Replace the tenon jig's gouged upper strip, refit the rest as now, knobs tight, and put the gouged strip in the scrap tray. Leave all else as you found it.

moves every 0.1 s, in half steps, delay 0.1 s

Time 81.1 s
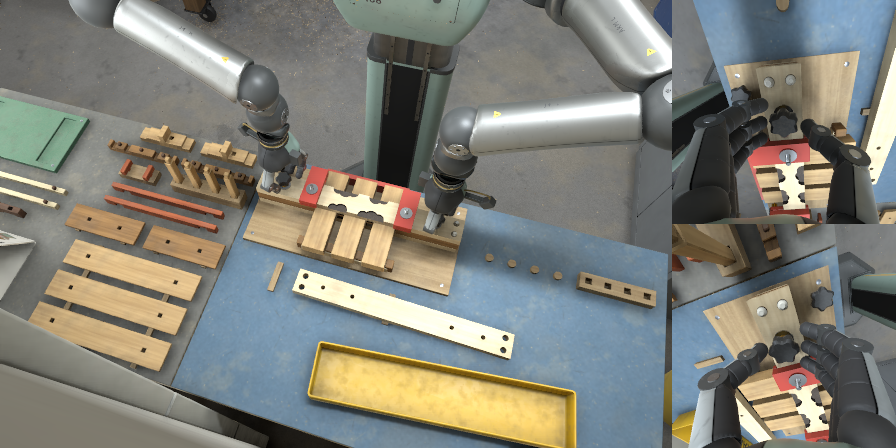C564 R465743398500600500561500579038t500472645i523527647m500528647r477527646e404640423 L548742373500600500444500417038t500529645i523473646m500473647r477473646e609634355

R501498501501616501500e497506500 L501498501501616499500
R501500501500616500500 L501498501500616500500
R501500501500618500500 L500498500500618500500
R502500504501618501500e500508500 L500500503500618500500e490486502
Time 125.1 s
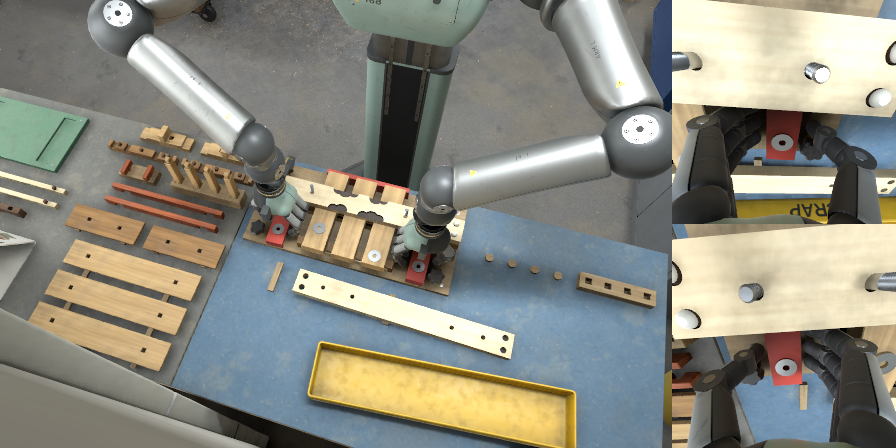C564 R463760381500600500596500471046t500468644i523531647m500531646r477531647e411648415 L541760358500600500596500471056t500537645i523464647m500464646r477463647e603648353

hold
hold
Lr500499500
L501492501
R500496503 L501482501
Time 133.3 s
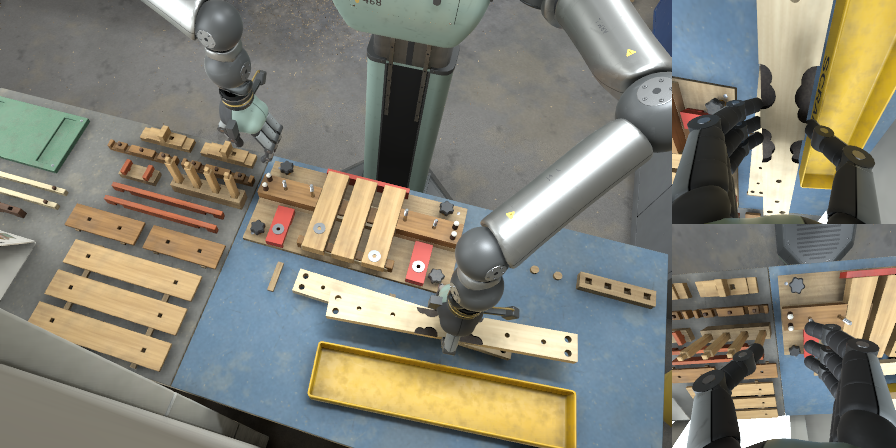C564 R452720405500600500596500471047t500467644i523532647m500532646r477532647e396624445 L549741313498600502481502402046t500532644i523468646m500468646r477468646e601632354

hold
hold
hold
L501498490497500500500
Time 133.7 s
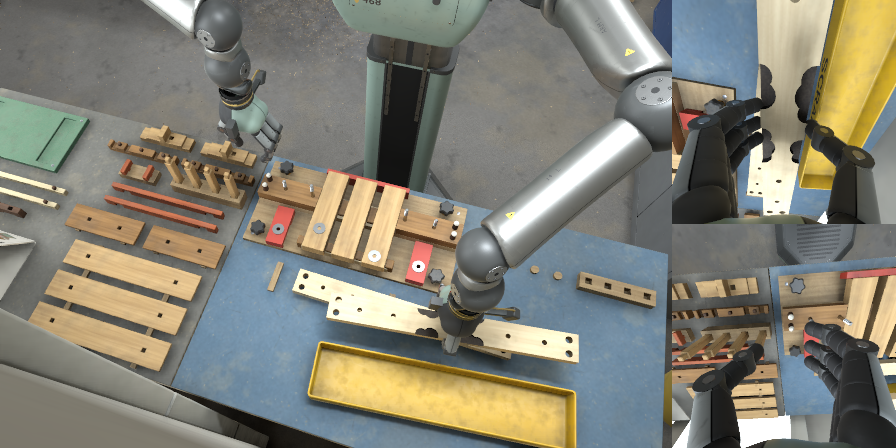C564 R452720405500600500596500471047t500467644i523532647m500532646r477532647e396624445 L549741314499600502481502402046t500532644i523468646m500468646r477468646e601632354

L497502476496500502500
L495504455496500502500
L492506440493500502500
L492508428492500500500e456534493
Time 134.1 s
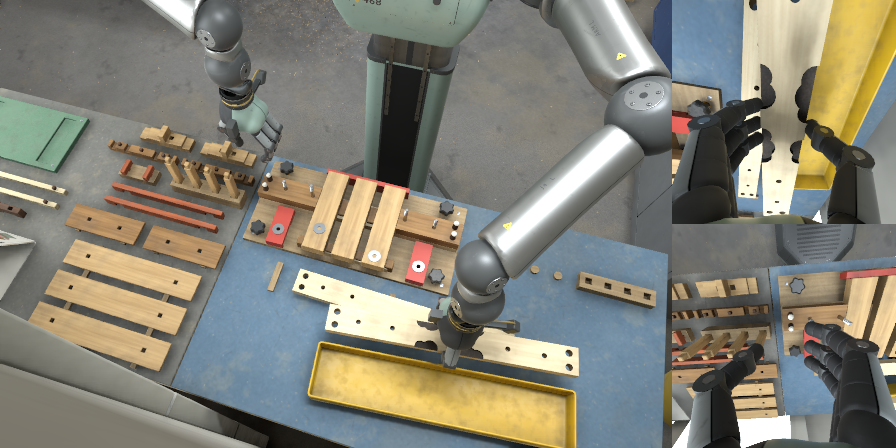C564 R452720405500600500596500471047t500467644i523532647m500532646r477532647e396624445 L548742306498600499481499402046t500532644i523468646m500468646r477468646e598633353

L493512427492500500500
L492516431493500502500
L491520438492500503500
L495538461493500502500
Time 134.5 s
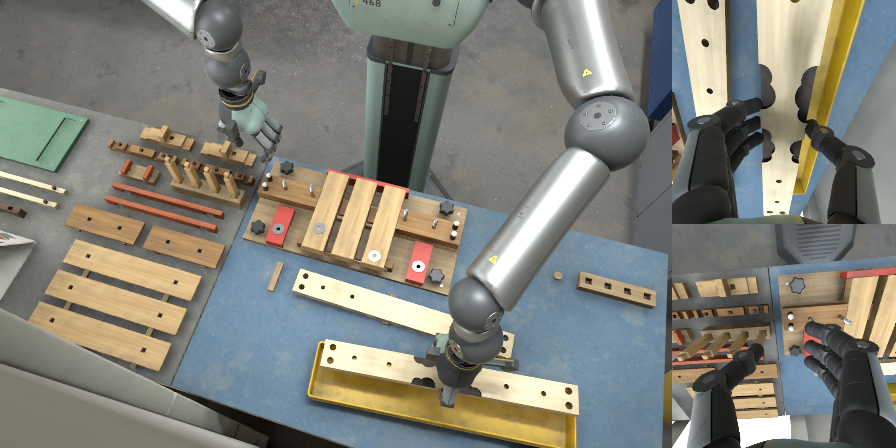C564 R452720405500600500596500471047t500467644i523532647m500532646r477532647e396624445 L546746290497600494481493402046t500532644i523468646m500468646r477468646e588641352

L499550480e458562502
L501546493
L501532501
L502520504
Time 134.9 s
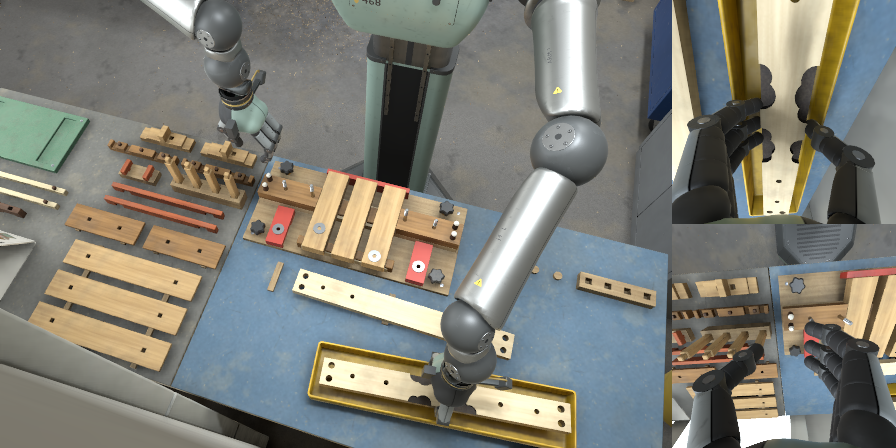C564 R452720405500600500596500471047t500467644i523532647m500532646r477532647e396624445 L545756285496600492481491402046t500532644i523468646m500468646r477468646e580651353

L502514504
L502510504i500514498
L502510507
hold
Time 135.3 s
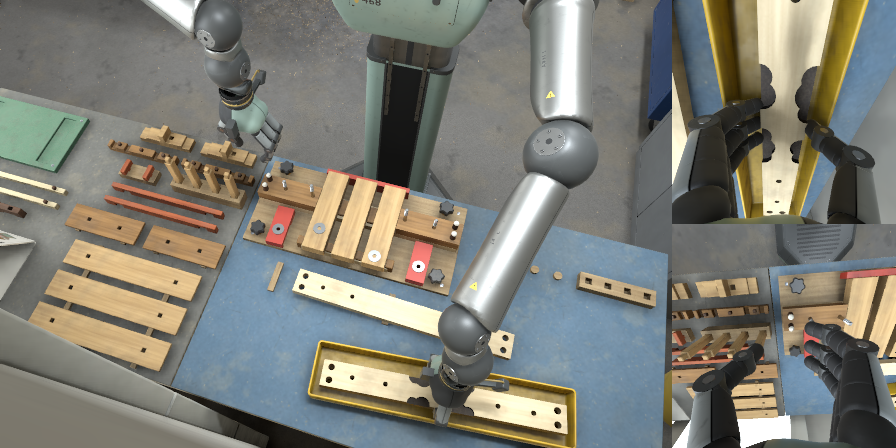C564 R452720405500600500596500471047t500467644i523532647m500532646r477532647e396624445 L545759285496600492480491402046t500532644i523468646m500468646r477468646e578655353

L503498503
hold
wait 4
L503494505
hold
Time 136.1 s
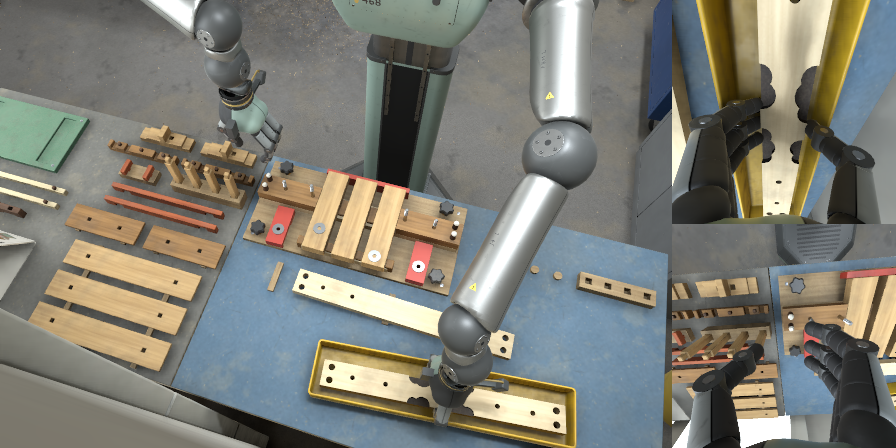C564 R452720405500600500596500471047t500467644i523532647m500532646r477532647e396624445 L545760285496600492481491402046t500532644i523468647m500468646r477468646e578655353

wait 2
Lt500487497i500507499m500508499r500508499
L502496504t500499500i500501500m500501500r500501500
Lt500501500i500499500m500499500r500499500
L502494504
Lt500501500i500499500m500499500r500499500
L502492504i500498500m500498500r500498500
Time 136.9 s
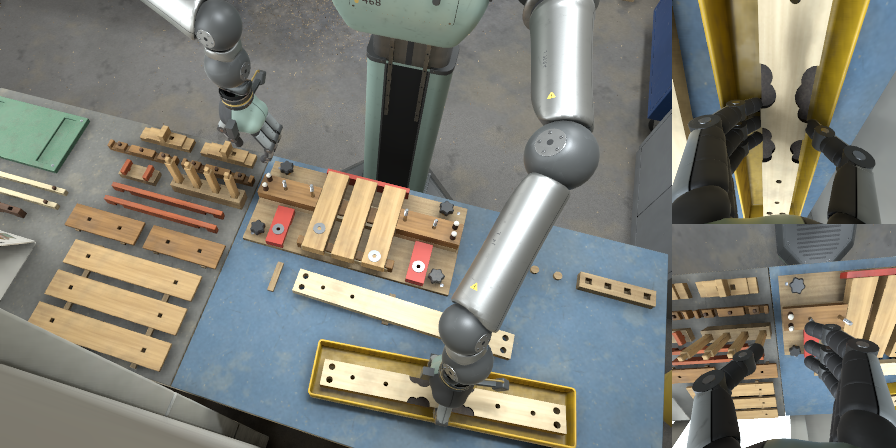C564 R452720405500600500596500471047t500467644i523532647m500532646r477532647e396624445 L545760285496600492481491402048t500533645i523467647m500467647r477467647e578655353

L502484504t500503500i500497500m500497500r500498500
L502474507r500498499
L499460516500502500500
L494450527i500500499m500500499r500499500
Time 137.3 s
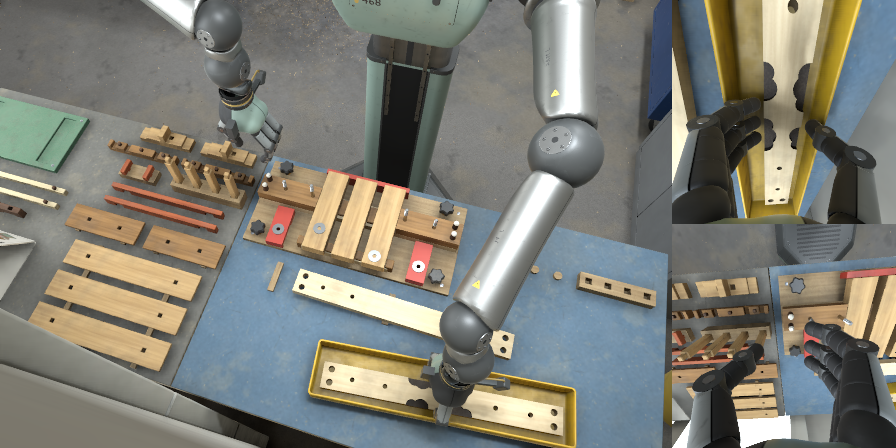C564 R452720405500600500596500471047t500467644i523532647m500532646r477532647e396624445 L545757285496600491481491402052t500535645i523465647m500465647r477465646e580653353

L484460548504504498500m500501500r500500501
L474480568505506497500
L469494580505506497500
L466498583504506498500
